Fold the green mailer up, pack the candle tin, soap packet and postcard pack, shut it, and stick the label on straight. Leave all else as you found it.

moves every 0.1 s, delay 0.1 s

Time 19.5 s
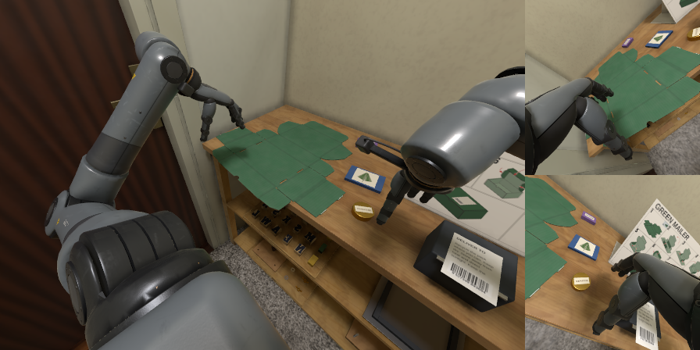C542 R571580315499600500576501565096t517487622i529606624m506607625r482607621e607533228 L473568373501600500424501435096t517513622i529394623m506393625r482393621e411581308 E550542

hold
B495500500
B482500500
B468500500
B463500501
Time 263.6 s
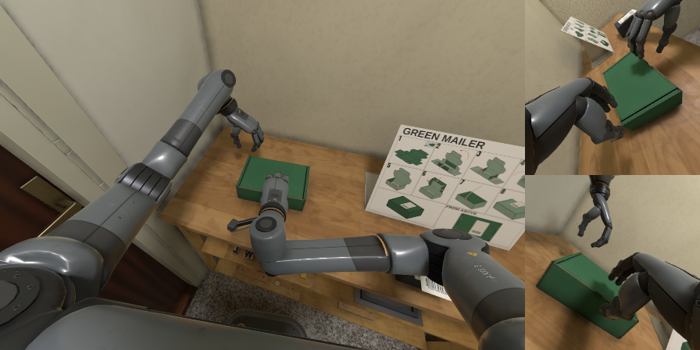C550 R510628336510586550516449585050t517514623i527580625m506580625r484581621e590594279 L486618384497600500402497519037t517480623i526427624m506425624r485427621e438584310 E508550

L497499498500503498500t499501500
L498499498500502499500t500500501i500501500m500500501
Lt500492499i500505499m500500499
Lt500501500i500500501m500501500
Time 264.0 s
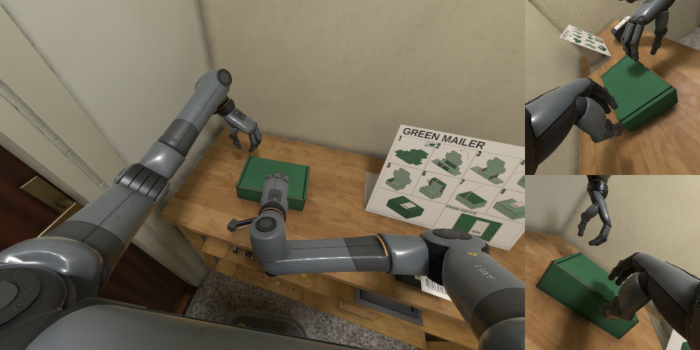C550 R510628336510586550516449585050t517514623i527580625m506580625r484581621e590594279 L485618383500600500403500524029t517475623i526431624m506429624r485429621e437584309 E508550

hold
Li500497501
Lt500503501 B500500499
B498500490
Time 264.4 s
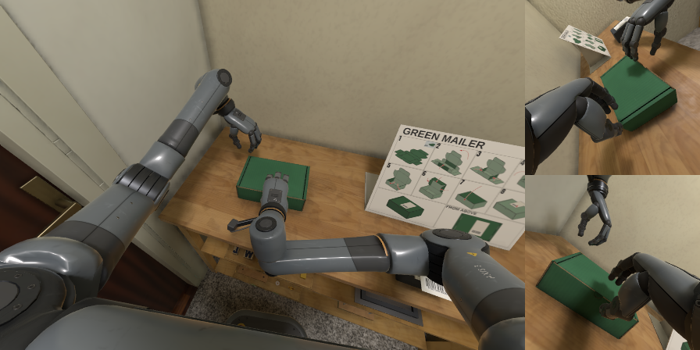C550 R510628336510586550516449585050t517514623i527580625m506580625r484581621e590594279 L485618383500600500403500524029t517475623i526431625m506429624r485429621e437584309 E508550

B495500473
L502499500 B492500453
R503499499 B490501440
L504499499 B490501438
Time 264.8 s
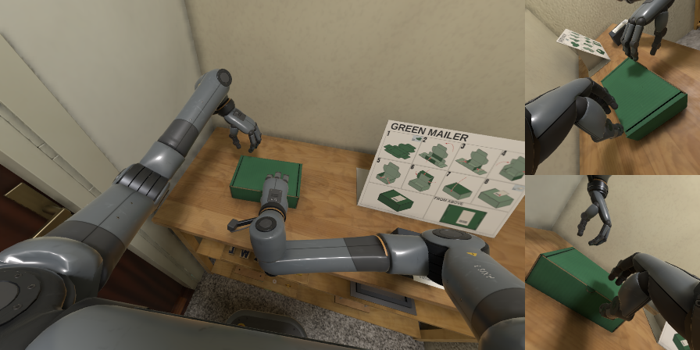C550 R510628336510586549516450585050t517514623i527580625m506580625r484581621e591594279 L485618383500600500403500524030t517477624i526430625m506430624r485430621e438584309 E508550

B490501445
B492500459
B495500476
L497500500
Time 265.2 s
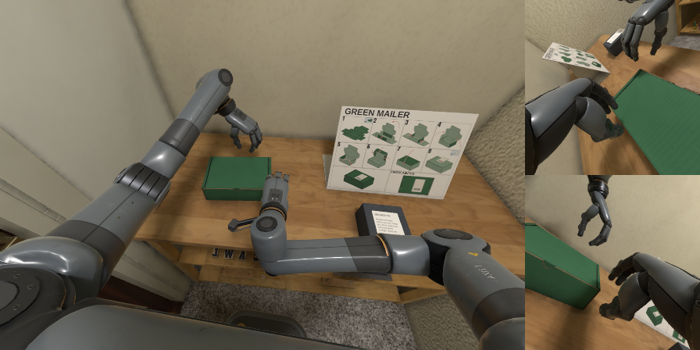C550 R510627337510586550516449585050t517514623i527580625m506580625r484581621e590594279 L485618383499600500403499524030t517477624i526430625m506430624r485429621e437584310 E508550

R498501501 L497501500
hold
hold
hold
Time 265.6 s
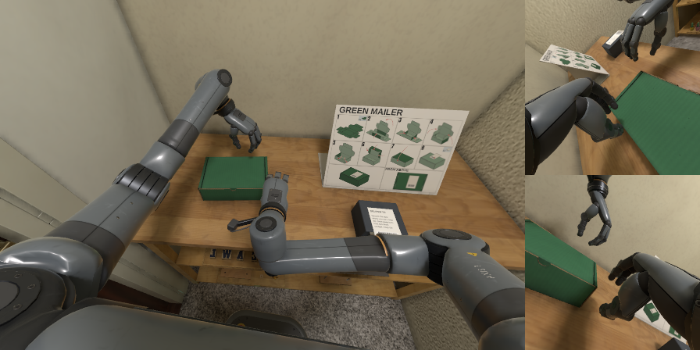C550 R510628336510586549516450585050t517514623i527580625m506580625r484581621e590594279 L485618383500600500403500524030t517477624i526430625m506430624r485429621e438584309 E508550

hold
hold
hold
R506499496501500500500i500499500m500499500r500499500 L492500498500496500500
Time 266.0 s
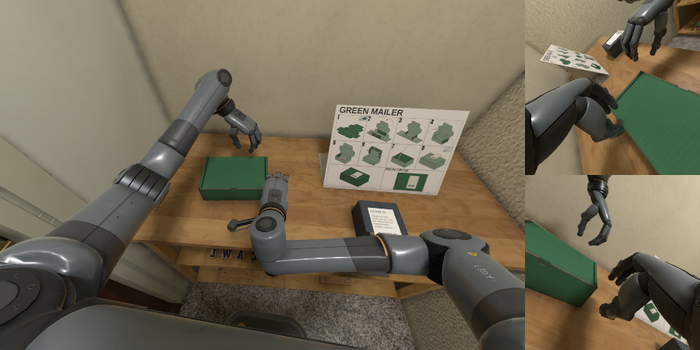C550 R510628337510586550516449585050t517514623i527580625m506580625r484581621e590595279 L485618383500600500403500524030t517477624i526430625m506430624r485429621e437584310 E508550

R515498491503499500500t500501500i500498500m500498500r500498500 L484501496500492500500
R525497484505499499500t500504500m500499500 L474502493500488500500
R534497478507499498500t500502500i500498500m500498500r500498500e533488481 L469502491500485500500
R541496475508499498500t500504500i500498500r500498500e539483476 L472501492500486500500
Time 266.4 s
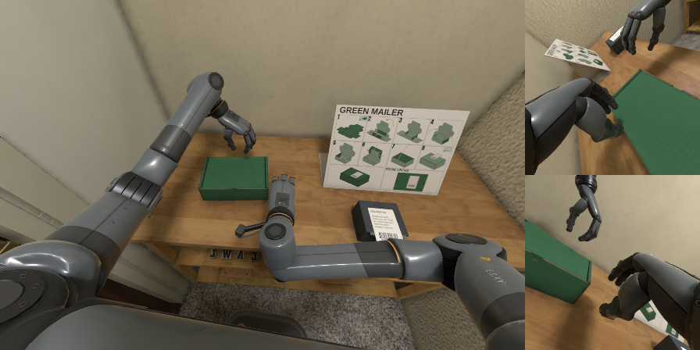C550 R516627333510584553515446583047t517515623i526578625m506579625r485579621e596593275 L479619381500600500401500514030t517477624i526430625m506430624r485429621e432588305 E508550

R544496473509498499500t500510499i500494499m500496499r500497500e541479471 L480501495500490500500
R545496473509498499500t500501500i500499500m500499500e539476467 L490501498500495500500
R545496473509499499500t500506499i500496500m500497500r500497500e535473466
R545497473509499498500t500498500i500499500m500499500e532469465
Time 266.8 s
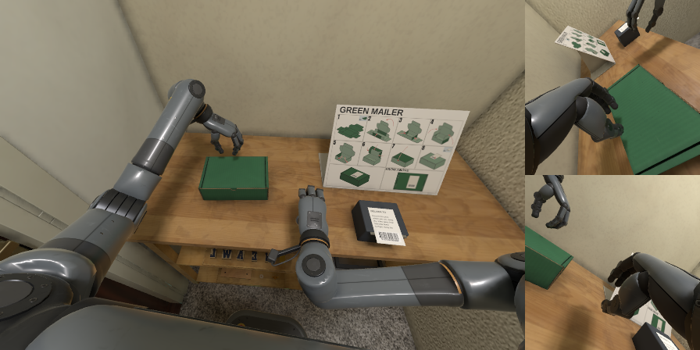C550 R535624322510576564512435575037t517522623i526574624m506576624r485576621e614584263 L470619379500600500400500498030t517477624i526430625m506430624r485429621e425593300 E508550

R545497473508499498500t500503500i500498500r500497500e528466464
R545497473508499498500t501510498i500495499m500497499e525463463
R544498474509498499500t500501500i500498500m500496500r500497500e519463464 L499500499
R544502474509498499500t500503500i500498500m500498500e513466468
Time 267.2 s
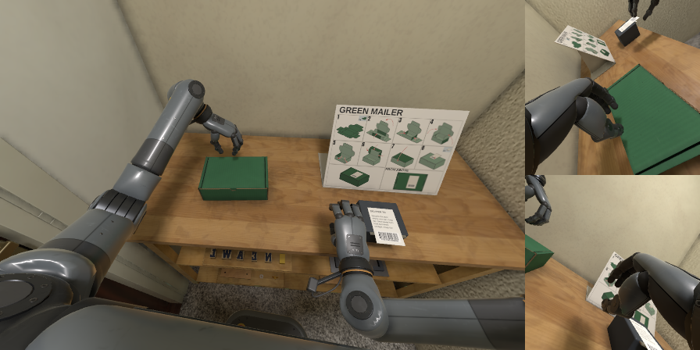C550 R554622311510567573510426567032t517525623i526572624m506574624r485573621e626570247 L470619379500600500400500498030t517477624i526430625m506430624r485429621e424593299 E508550

R544507474508499498500t499496502i500501501m500500501r500498500
R543513475508499498500t500499500r500498500
R542518476508499499500t500507499i500496500m500497500r500498500
R540519478507499499500t500500501i500497500m500496500r500498500
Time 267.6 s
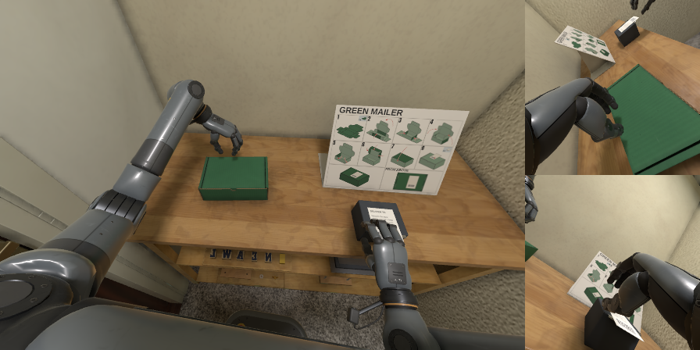C550 R573624300509557582507418556030t517525623i526571625m506573625r485571621e630558235 L469619379500600500400500498030t517477624i526430625m506430624r485429621e424593299 E508550

R536518480506499499500t500504499i500497499m500498499 L501499500
R527514484505500499500t500497501i500500501m500498500r500499500
R518509489503500500500i500501500
R508504495502500500500
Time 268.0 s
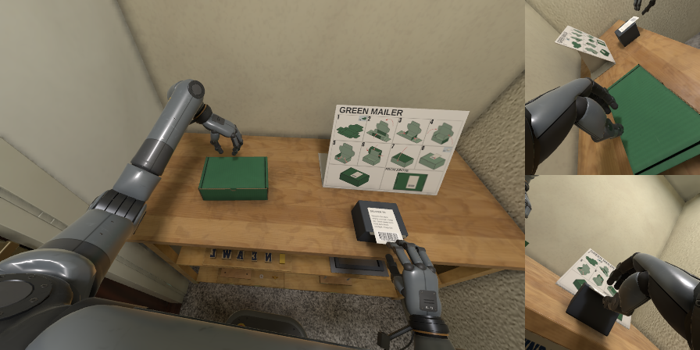C550 R588631291508548587505412548023t517529623i525568624m506569624r485569621e630557231 L469619379500600500400500498030t517477624i526430625m506430624r485429621e424593299 E508550

R502501499
hold
hold
Ri500499500 L500500500
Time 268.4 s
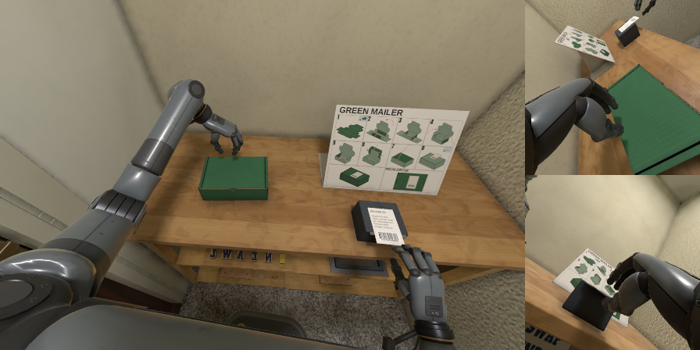C550 R590632290508547588505412546026t517526624i525569624m506568624r486568621e630558231 L470619379500600500400500498030t517477624i526430625m506430624r485429621e424593299 E508550

hold
R500501504
R501502511
R502502519r500499500e500501508
R502503525499500500500e499502512
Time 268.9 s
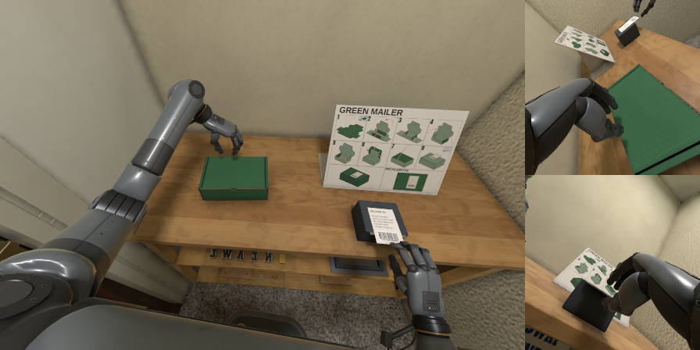C550 R591632293508547588505412546026t517526624i525568624m506568624r486568621e630558232 L470619379500600500400500498030t517477624i526430625m506430624r485429621e424593299 E508550

R502503524t500501500i500499500m500499500
R502501516
R501500508
R500500503
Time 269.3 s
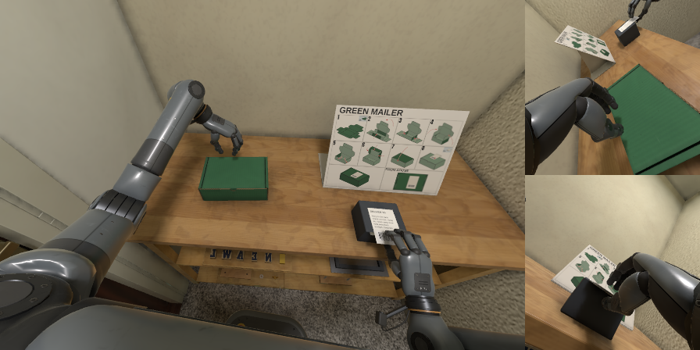C550 R591634302508547588505412547024t517527624i525567624m506567624r486568621e630559235 L470619379500600500400500498030t517477624i526430625m506430624r485429621e424593299 E508550

hold
R500500500
Rt500506500i500496500m500495500r500495500
L500500500
Rt500506500i500496500m500495500r500495500
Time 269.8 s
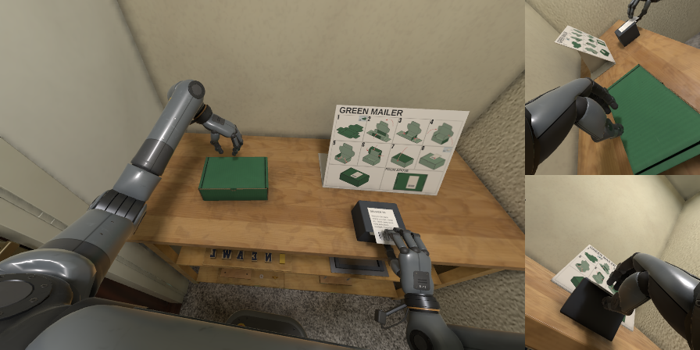C550 R591634302508547588505412547021t517528624i525566624m506566625r486566621e630559236 L470619379500600500400500498030t517477624i526430625m506430624r485429621e424593299 E508550

Rt500505500i500496500m500495500r500495500
Rt500505500i500496500m500495500r500495500
Rt500505500i500496500m500495500r500495500
Rt500506500i500496500m500495500r500495500
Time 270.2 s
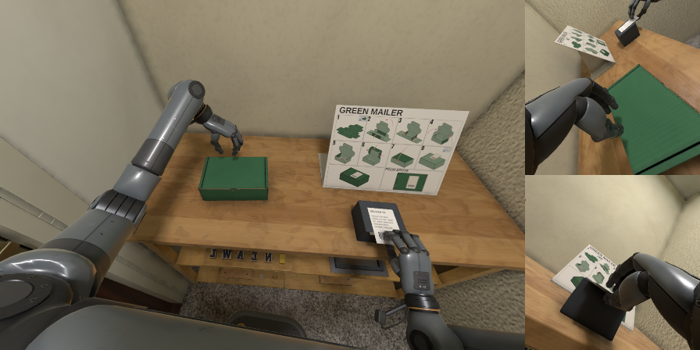C550 R591634302508547588505412547008t517535624i525560624m506559625r486559621e630559236 L470619379500600500400500498030t517477624i526430625m506430624r485429621e424593299 E508550

Rt500506500i500496500m500495500r500495500
Ri500495500m500499500r500495500
Rt500500499i500495500
Rt500506498i500498499m500497498r500498499
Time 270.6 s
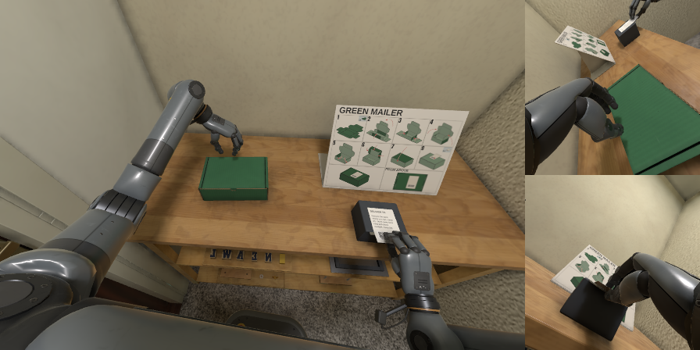C550 R591634302508547588504412547000t517540625i524556625m506556626r487554622e630559236 L470619379500600500400500498030t517477624i526430625m506430624r485429621e424593300 E508550

Rt501513496i500496498m500495498r500497499
Rt502519494i500494497m500494498r500497499
Rt502518493i499492496
R500498501m500493497r500495498
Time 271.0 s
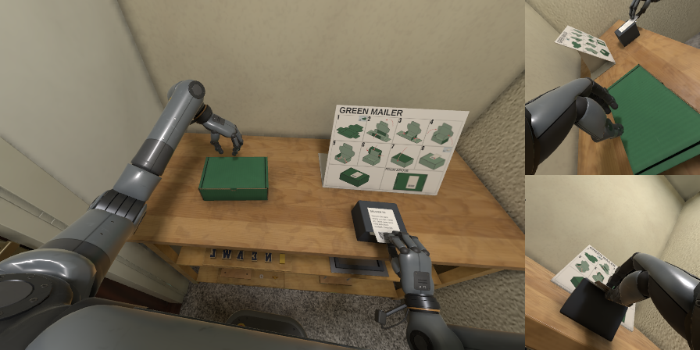C550 R591633302508547588504412547000t517541624i524556625m506556625r487554622e630559236 L470619379500600500400500498030t517477624i526430625m506430624r485429621e424593300 E508550

R500493501t502516494
R500485500i499492497
R500474500
R500465500
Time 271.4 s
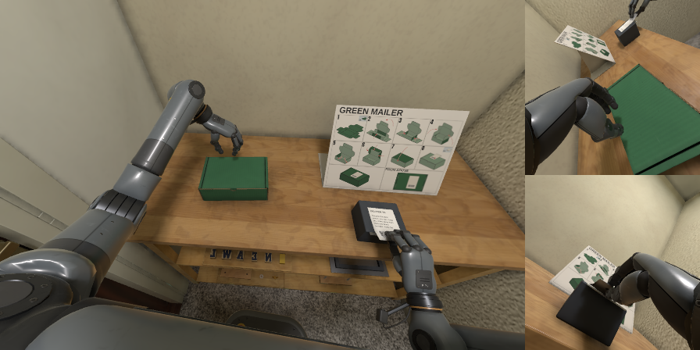C550 R591630302508548588504412547000t516543623i524555624m506555625r487551621e630556234 L470619379500600500400500498030t517477624i526430625m506430624r485429621e424593299 E508550

R500461499
R500464499
R500473499
R500484499
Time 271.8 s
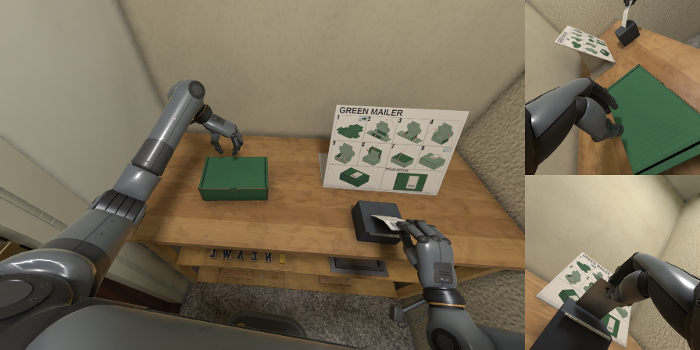C550 R591615302508548587505412548000t516543623i524556624m506555625r487549620e630542227 L470619379500600500400500498030t517477624i526430625m506430624r485429621e424593299 E508550

R500493500
hold
hold
hold
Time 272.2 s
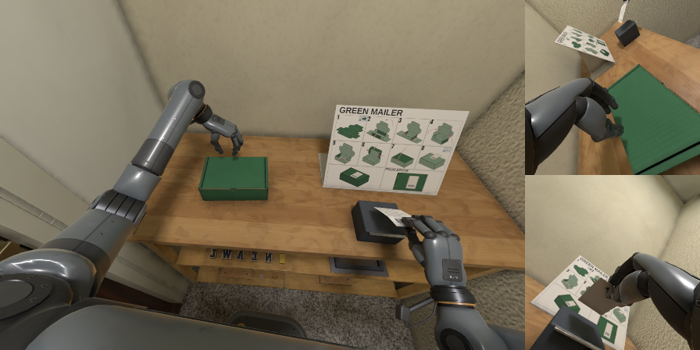C550 R591611302508548588505412547000t516543623i524556624m506555625r487549620e629538225 L470619379500600500400500498030t517477624i526430625m506430624r485429621e424593299 E508550

R493500504
R484499509
R471499516
R461498522
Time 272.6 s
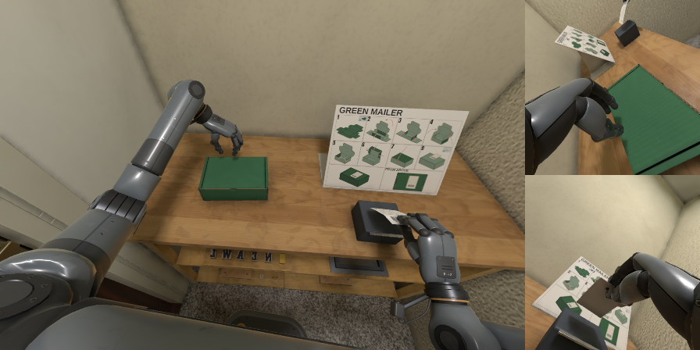C550 R588611304508547588505412547000t516543623i524556624m506555625r487549620e630541227 L470619379500600500400500498030t517477624i526430625m506430624r485429621e424593300 E508550

R454498526e500536533
R452498527e496538539 L499500500
R452498527501500500500
R452498527 L500500500
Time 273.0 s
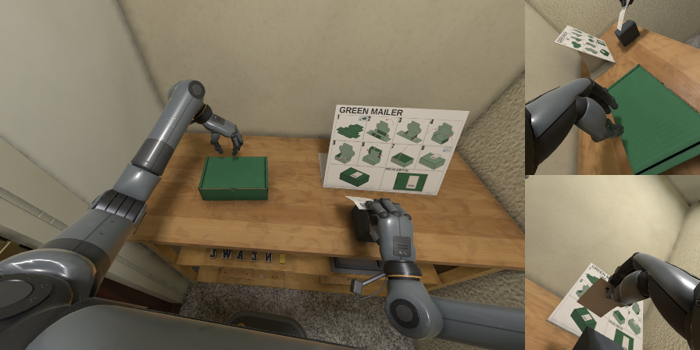C550 R570610315508548588505412547000t516543623i524556624m506555625r487549620e630554239 L469619379500600500400500498030t517477624i526430625m506430624r485429621e424593299 E508550

R452497527
R452497527e477536540
R452498527e474532540
R451499527500499500500e469530538
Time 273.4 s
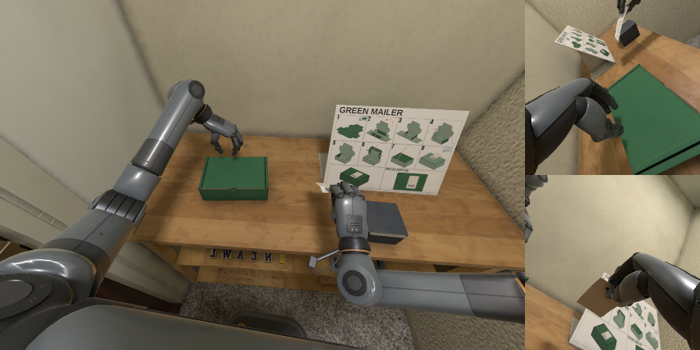C550 R549610326509547588505412547000t516543623i524556624m506555625r487549620e623572256 L469619379500600500400500498030t517477624i526430625m506430624r485429621e424593299 E508550

R452500527500498500500t503514495m500493497e467526534
R453500526e466522532
R453501526500498500500e463519530
R453501527500497500500e462516527
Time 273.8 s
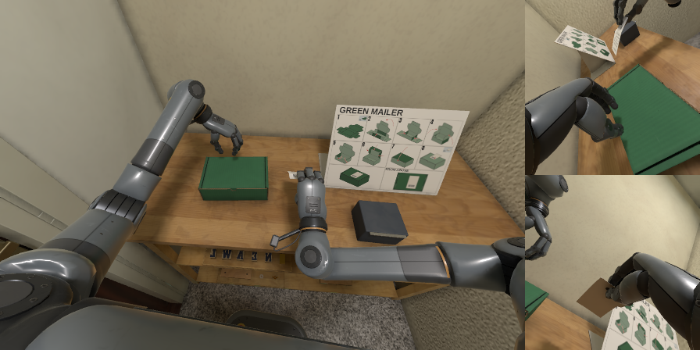C550 R528610338507547588503412547000t517543623i524556624m506555625r487549620e608584272 L470619379500600500400500498030t517477624i526430625m506430624r485429621e424593299 E508550

R453502527500497500500e461513524
R453502527500497500500e459510522
R453501527e458507520
R455502524500498500500e459506517
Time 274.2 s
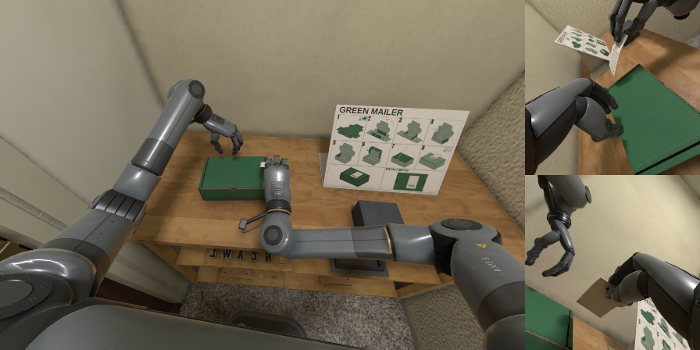C550 R507611350504547588501412547000t517543624i524556624m506555625r487549620e590590283 L470619379500600500400500498030t517477624i526430625m506430624r485429621e424593299 E508550

R458504519500498500500e461505513
R462507513500498501500e464505509
R469510506
R476515499
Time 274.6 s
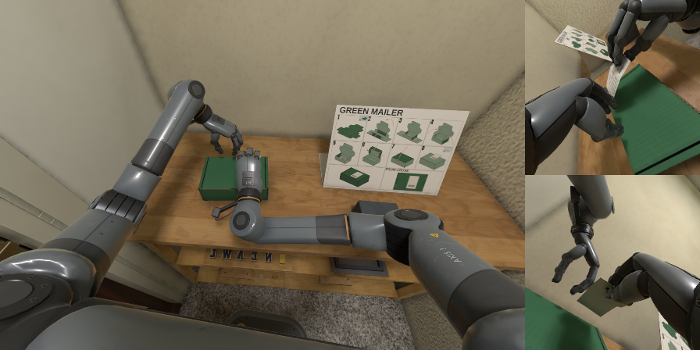C550 R488612358502546589501411546000t517543624i524556624m506555625r487549620e573592289 L470619379500600500400500498030t517477624i526430625m506430624r485429621e425593299 E508550

R484520494
R492524492i499491497
R498526490t501514494
R500526489
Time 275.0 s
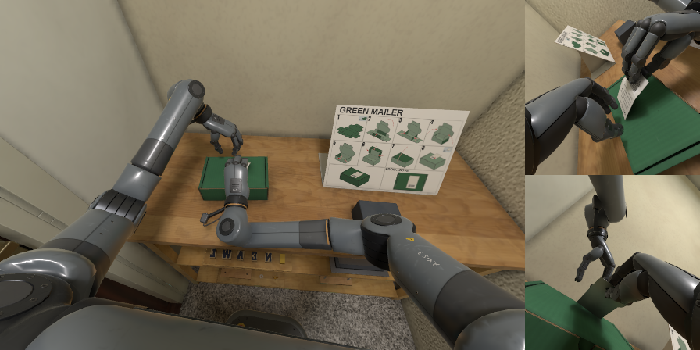C550 R480620357502546589501411546000t518543624i524556624m506554625r487549620e564596287 L470619379500600500400500498030t517477624i526430625m506430624r485429621e425593299 E508550

R500520491
R500513495t500514495e498502498
R500506498
R501502499
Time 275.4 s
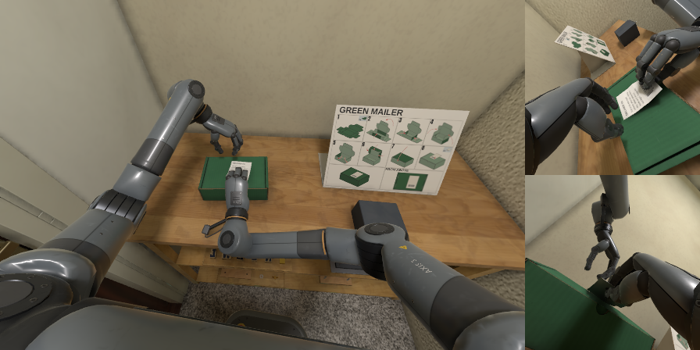C550 R480629353501546589501411546000t518543624i524555624m506554625r487549620e562600284 L470619379500600500400500498030t517477624i526430625m506430624r485429621e424593299 E508550

hold
hold
R501499500500498500500t501518493i499490496m500493497
R502500500500497500500t503529486i499484493m500490495r500498499 L501501500
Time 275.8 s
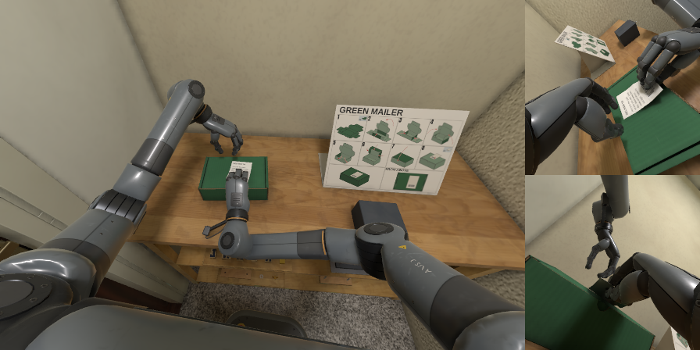C550 R480629353501546589501411546000t518543624i524555624m506554625r487549620e562600284 L470619379500600500400500498030t517477624i526430625m506430624r485429621e424593299 E508550

R503500500500496499500t504533482i498481491m500488494 L508505498
R502499500500496500500t504533482m500488493r500498499 L516510496
R503499500500497500500m500487493 L522516493499499500500
R503500500500497500500i498480490 L524521492
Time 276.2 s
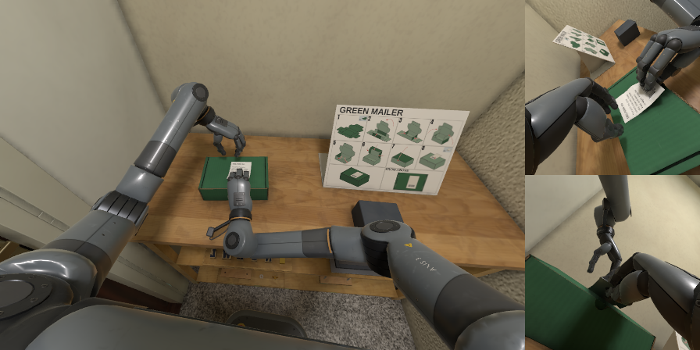C550 R481629353497546589498411546000t517544623i524555624m506554625r487548619e566598285 L473621378500600500400500498030t517477624i526430625m506430624r485429621e426594299 E508550

L517523494
L509521497
L502517498
L500514498
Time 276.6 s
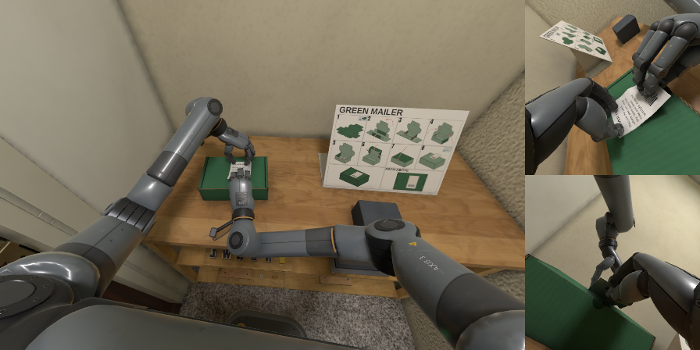C550 R482629353494546588497411546000t517544623i524555624m506554625r487547619e567598286 L480630376500600499400500497030t517477624i526431625m506430624r485429621e429598297 E508550

L499515498t499499500i500499500
L499514499
L499509499t499498500i500498500
L499503497
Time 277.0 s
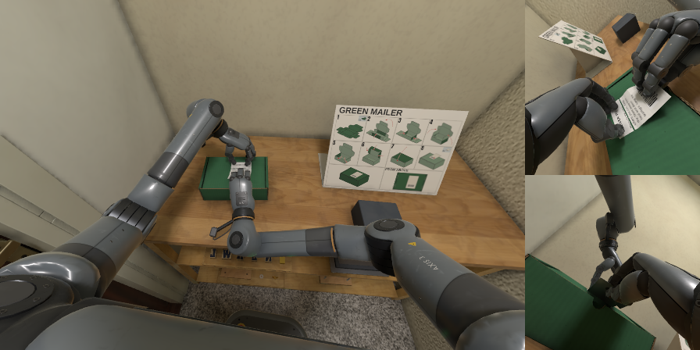C550 R482630354495546589497411546000t517544623i524555624m506554625r487547619e567598286 L481630377500600501400500497031t517478624i526431625m506430624r485429621e429598298 E508550

L499497491t500497500
L499494485m500500501
L499499486t501499500
L500510489t500501500i500501500
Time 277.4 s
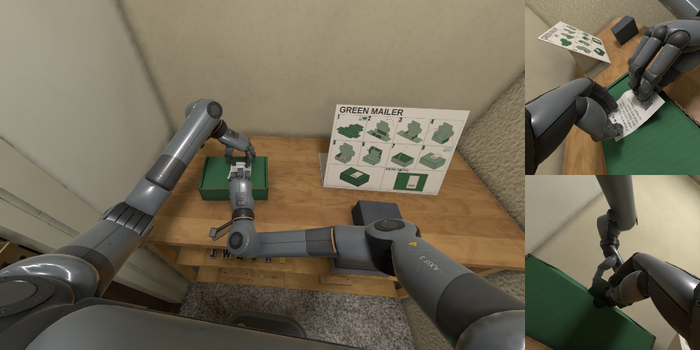C550 R482629353494546588497411546000t517544623i524555624m506554625r487547619e567598285 L480629372500600499400500497029t516476624i526429625m506430625r485429621e427600294 E508550

L500514494t500501500
Rt503525488i499485493m500490495 L499516496
R500499501t501509497i500495498m500497498 L498516497499501501500i500498501
R499497501t500499500i500501500m500501500r500501500 L497516497
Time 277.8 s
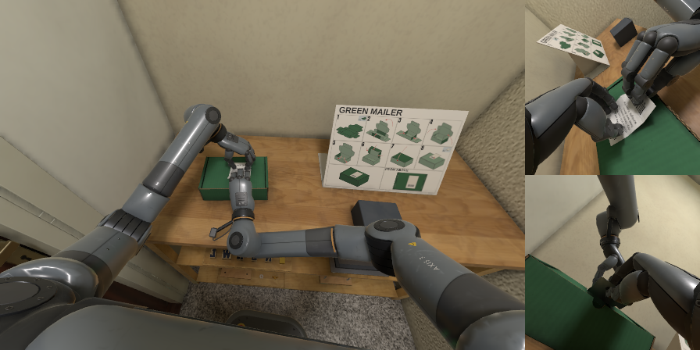C550 R482630353494546588497411546000t517544623i524555624m506554625r487547619e567598286 L481630371501600501400501497029t517477624i525432624m506430625r485430621e426602293 E508550

R500496502t500499500i500501500m500501500r500502500 Li500497501m500500499
R500496501500499500500t500501500i500499500m500499500r500501500
R500496500t500502499i500501500m500501500r500501500 Li500497502
R500495500t500500499i500504500m500504500r500504500 Li500497501
